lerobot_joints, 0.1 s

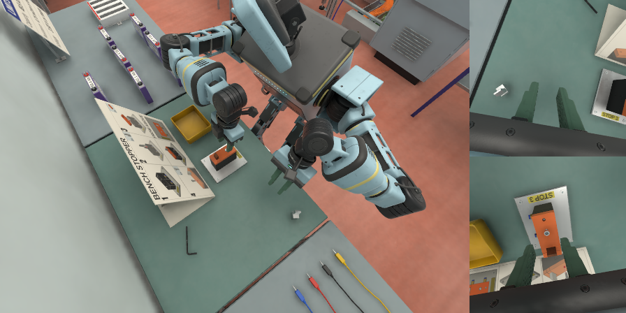R joints 138 4 -82 91 -81 98 -85, 456 54 142, 14 -1 -99, 11 99 1, 39. L joints 120 63 -54 130 -93 105 62, 450 283 172, 46 -1 -89, -2 -100 1, 28. Torso joints 346. Base. Camera 671 345 810, -28 -31 -91, -73 68 -1
{"right_j1.pos": 137.8, "right_j2.pos": 4.2, "right_j3.pos": -82.5, "right_j4.pos": 91.1, "right_j5.pos": -81.4, "right_j6.pos": 98.3, "right_j7.pos": -85.3, "right_grip.pos": 35, "left_j1.pos": 119.9, "left_j2.pos": 62.7, "left_j3.pos": -54.1, "left_j4.pos": 130.4, "left_j5.pos": -93.1, "left_j6.pos": 105.0, "left_j7.pos": 62.3, "left_grip.pos": 26, "t1.pos": 345.9, "forward.pos": 0.0, "left.pos": 0.0, "turn_left.pos": 0.0}

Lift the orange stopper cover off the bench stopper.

{"right_j1.pos": 139.6, "right_j2.pos": 4.2, "right_j3.pos": -83.5, "right_j4.pos": 92.5, "right_j5.pos": -82.4, "right_j6.pos": 97.5, "right_j7.pos": -62.5, "right_grip.pos": 39, "left_j1.pos": 119.9, "left_j2.pos": 62.7, "left_j3.pos": -54.1, "left_j4.pos": 130.4, "left_j5.pos": -93.1, "left_j6.pos": 105.0, "left_j7.pos": 62.3, "left_grip.pos": 26, "t1.pos": 345.9, "forward.pos": 0.0, "left.pos": 0.2, "turn_left.pos": 0.0}
